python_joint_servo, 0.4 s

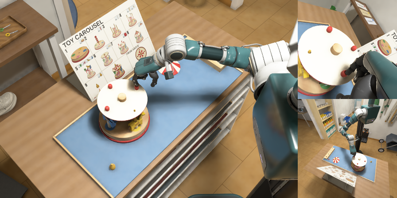R joints -24 39 25 123 41 -70 8, 390 -379 210, 0 -1 -100, 100 -7 0, 28, tips 15 17 125, 15 76 126, 7 44 74, -10 41 65, -22 40 58. Torso joints 891. Base. Camera 392 365 1193, -1 -56 -83, -100 2 1
arm.servo_j([-0.411, 0.687, 0.441, 2.138, 0.717, -1.221, 0.135])
arm.gripper.move(0.028)
arm.move_thumb(0.015, 0.017, 0.125)
arm.move_index(0.015, 0.076, 0.126)
arm.move_middle(0.007, 0.044, 0.074)
arm.move_ring(-0.010, 0.041, 0.065)
arm.move_little(-0.022, 0.040, 0.058)
torso.move(0.891)
base.move(0.000, 0.000, 0.000)

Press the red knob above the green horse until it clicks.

arm.servo_j([-0.425, 0.666, 0.425, 2.114, 0.700, -1.182, 0.115])
arm.move_thumb(0.015, 0.016, 0.125)
arm.move_ring(-0.010, 0.041, 0.066)
arm.move_little(-0.021, 0.039, 0.059)
